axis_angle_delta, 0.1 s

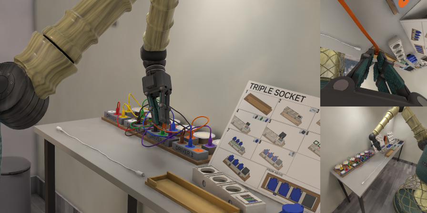R 570 -405 997, -49 -33 -81, -7 -91 41, 12. Camera -927 -932 1422, 92 32 -24, 34 -94 4

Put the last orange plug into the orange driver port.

position: 2.4 -1.4 0.5; rotation: -0.11 -0.94 -0.33 9.2; gripper: 0.0
